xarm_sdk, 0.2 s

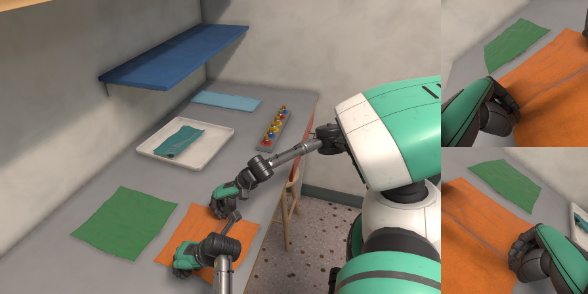R 514 -109 15, 1 11 -99, 100 5 1, 0, tips 16 45 120, 21 58 123, 4 60 124, -13 60 122, -28 62 109. L 514 89 14, 3 -11 -99, -100 8 -4, 0, tips 14 -44 120, 16 -57 124, 4 -57 122, -13 -58 122, -28 -60 109. Base. Camera 213 526 760, 35 -75 -56, -92 -40 -5
right.set_servo_cartesian([513.8, -109.1, 15.3, 179.2, -6.4, 93.1])
right.set_gripper_position(0)
right.move_thumb(16.2, 45.4, 119.9)
right.move_index(20.7, 57.5, 123.0)
right.move_middle(4.2, 60.4, 123.6)
right.move_ring(-12.5, 60.5, 121.8)
right.move_little(-28.0, 62.5, 109.4)
left.set_servo_cartesian([514.3, 88.7, 14.4, -177.8, -6.4, -94.6])
left.set_gripper_position(0)
left.move_thumb(14.2, -43.8, 120.5)
left.move_index(16.1, -57.4, 123.6)
left.move_middle(4.0, -57.2, 122.4)
left.move_ring(-13.0, -57.6, 122.0)
left.move_little(-27.8, -59.6, 109.3)
base.move(0.0, 0.0, 0.0)

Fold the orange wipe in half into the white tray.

right.set_servo_cartesian([513.9, -108.8, 15.0, 179.3, -6.4, 93.1])
right.set_gripper_position(101)
right.move_thumb(15.2, 31.4, 123.9)
right.move_index(20.7, 62.5, 125.0)
right.move_middle(4.2, 62.4, 124.7)
right.move_ring(-12.5, 61.5, 121.8)
right.move_little(-28.0, 63.5, 109.4)
left.set_servo_cartesian([514.8, 89.2, 13.5, -177.8, -6.3, -94.6])
left.move_thumb(17.2, -54.8, 116.5)
left.move_index(20.1, -46.3, 121.6)
left.move_middle(4.0, -56.2, 123.4)
left.move_ring(-13.0, -54.6, 122.0)
left.move_little(-27.8, -56.6, 109.3)
base.move(0.1, 0.0, 0.0)
